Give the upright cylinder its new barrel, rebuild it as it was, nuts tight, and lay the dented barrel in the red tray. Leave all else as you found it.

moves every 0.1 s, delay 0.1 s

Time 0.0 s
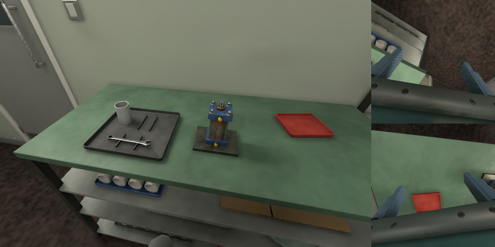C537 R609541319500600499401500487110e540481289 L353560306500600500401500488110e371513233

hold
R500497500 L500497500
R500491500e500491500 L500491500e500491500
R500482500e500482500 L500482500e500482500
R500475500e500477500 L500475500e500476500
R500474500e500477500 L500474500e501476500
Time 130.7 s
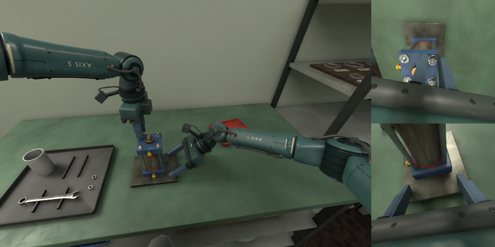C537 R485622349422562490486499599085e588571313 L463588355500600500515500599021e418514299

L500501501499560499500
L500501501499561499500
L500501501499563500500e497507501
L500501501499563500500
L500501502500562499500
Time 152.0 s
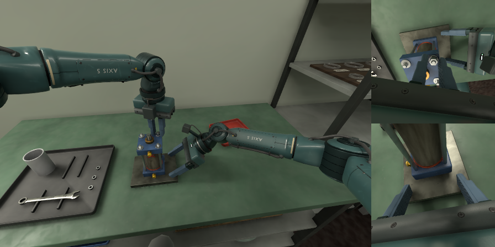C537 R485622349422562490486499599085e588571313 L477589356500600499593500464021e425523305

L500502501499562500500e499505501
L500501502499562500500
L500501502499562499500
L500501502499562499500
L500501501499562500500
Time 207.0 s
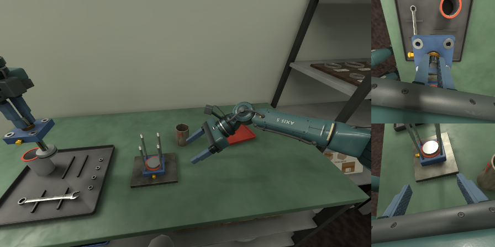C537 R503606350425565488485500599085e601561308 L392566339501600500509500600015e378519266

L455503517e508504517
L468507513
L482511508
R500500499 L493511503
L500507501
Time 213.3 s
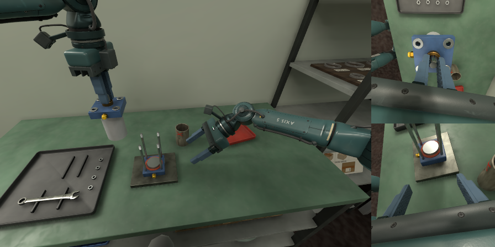C537 R503606350425565488485500599085e601561308 L452554348500600500509500600015e407505289

L539498500e527497511
L528498500e520498507
L518498500
L509497500
hold
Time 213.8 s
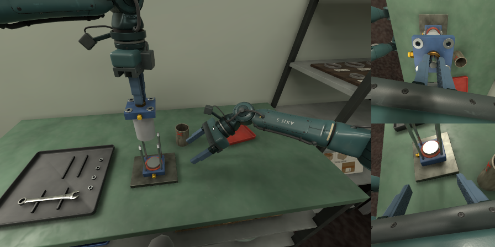C537 R503607350425565488485500599085e601561308 L471554348500600500509500600015e420504294

hold
hold
hold
L500504500
L500511500
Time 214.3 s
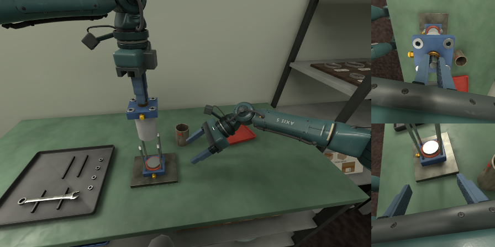C537 R503607350425565488485500599085e601561308 L472554348500600500509500600015e420504294

L500520499
L500526499
L500530499
L501531499
L500528499
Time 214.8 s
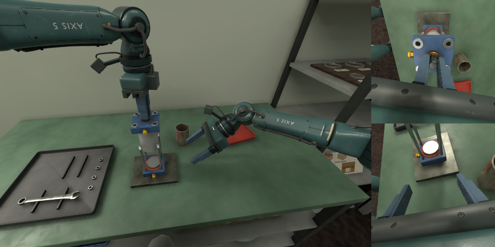C537 R503607350425565488485500599085e601561308 L472568348500600500509500600015e418509296

L500525499
L500517500
L500511500
L501506499
L500505499
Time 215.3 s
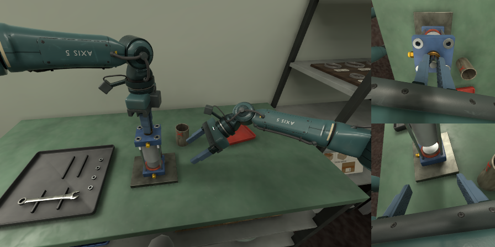C537 R503607350425565488485500599085e601561308 L472579348500600500509500600015e417514298

L500503500
L500500500
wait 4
L500496500
hold
hold
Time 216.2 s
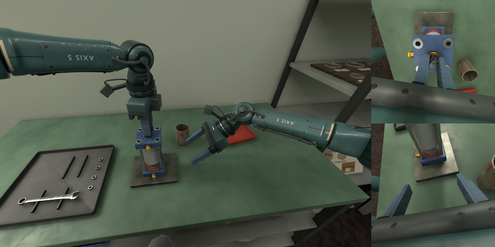C537 R503607350425565488485500599085e601561308 L472581348500600499509501600015e417515299

hold
L500500500
L500502500
L500505500
L500505500
L500505500
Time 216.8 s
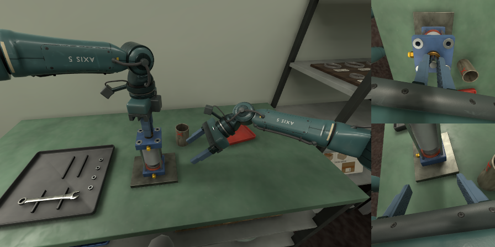C537 R503606350425565488485500599085e601561308 L472582348500600499509500600015e417515299

L500504500
L500505500
L500504500
L500504500
L500504500
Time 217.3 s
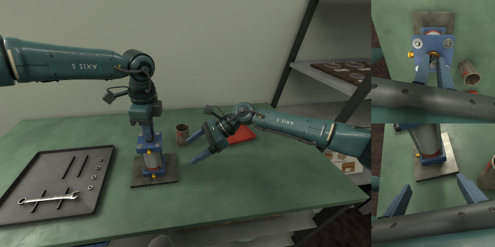C537 R503607350425565488485500599085e601561308 L472586348500600499509501600015e417517300

L500505500
L500504500
hold
L500504500
hold
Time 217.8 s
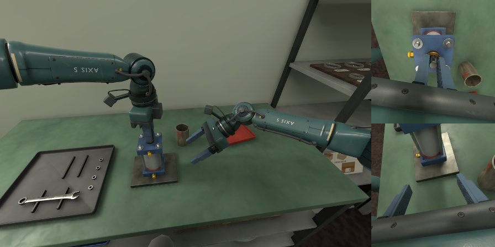C537 R503606350425565489485500599085e601561308 L472588349500600500509500600015e417518300

hold
L500498501
hold
hold
hold
L500498500
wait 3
L500500500500500500511
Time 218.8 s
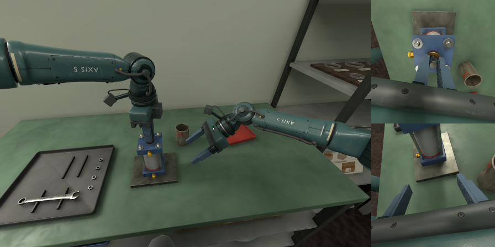C537 R503606350425565488485500599085e601561308 L472588349500600499509501600015e417518300

hold
hold
hold
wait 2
L500499499
L500494500
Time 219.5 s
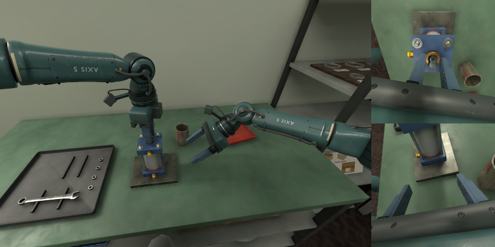C537 R503606350425565489485500599085e601561308 L472588349500600500509500600026e417518300

L499487500
L495477501
L489472502501501500500
L476480505500502500500
L461492507500503500500
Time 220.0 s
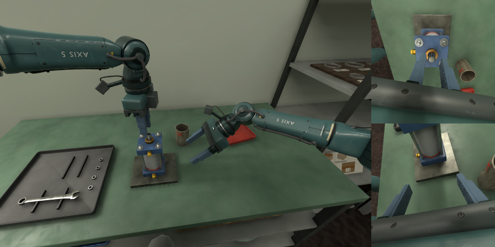C537 R503606350425565488485500599085e601561308 L470579349500600500509500600026e416514298

L447501510500504500500
L439504511500505500500
L435507512499505500500
L436512512499505500500
L440523511500506500500
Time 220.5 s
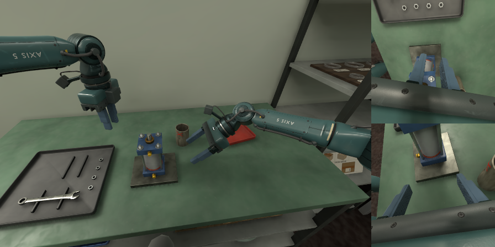C537 R503606350425565489485500599085e601561308 L442578354501600500517500599026e401517292

L447535510500506500500
L461548507500505501500
L474556505500505501500e494524501
L487558502501504500500e497524503
L495552501501503500500e500524505
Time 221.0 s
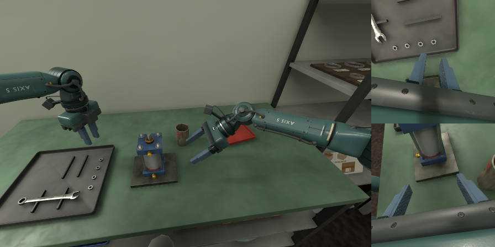C537 R503606350425565489485500599085e601561308 L417602358500600499527501596026e393529290

L499539500500502500500e502518504
L501525500
L501512500
hold
hold
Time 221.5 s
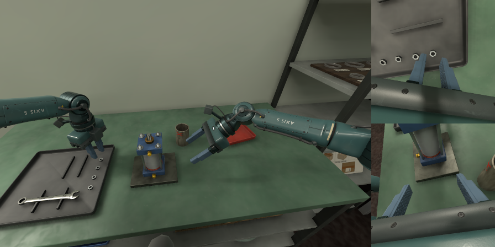C537 R503606350425565488485500599085e601561308 L417617359500600500529500596026e394538292

L500501500500501500495
L500508500
L501516500
L501519499
L500517500
L500511500
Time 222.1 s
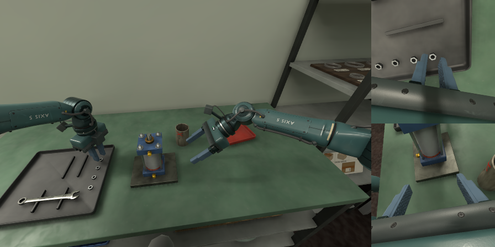C537 R503606350425565488485500599085e601561308 L417622359500600500530500595021e395540293

L500504500
hold
hold
L500500500500501500488
hold
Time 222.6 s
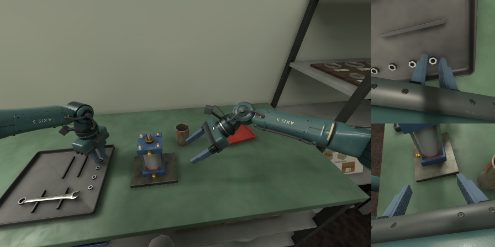C537 R503606350425565488485500599085e601561308 L417625358500600500530500595021e395542293

L500500500500500500500
hold
hold
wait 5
L500492500
L500481501
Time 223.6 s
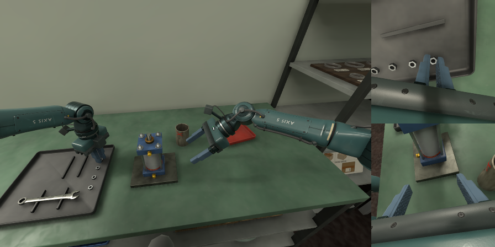C537 R503606350425565488485500599085e601561308 L417625358500600500531500595013e395542293

L500465501500498500500
L500453500500497500500
L500443500500496500500
L503437500500494500500
L512438500500493500500
